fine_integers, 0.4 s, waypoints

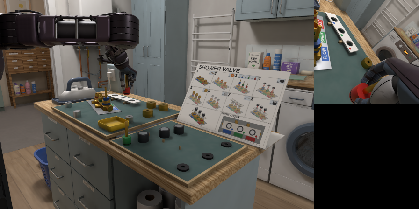R 373 -450 162, 0 1 -100, 89 -46 0, 25, tips 12 21 104, 20 58 105, 5 59 105, -8 35 47, -19 35 43. Base. Camera -681 -526 372, 96 -6 -27, -6 -100 0
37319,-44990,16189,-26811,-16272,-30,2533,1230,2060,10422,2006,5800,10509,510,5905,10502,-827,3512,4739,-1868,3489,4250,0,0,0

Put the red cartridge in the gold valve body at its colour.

49980,-37354,18524,-26291,-17219,-117,1045,1285,3318,10118,1959,5151,10315,498,5234,10303,-833,3524,4731,-1835,3494,4281,3,1,2
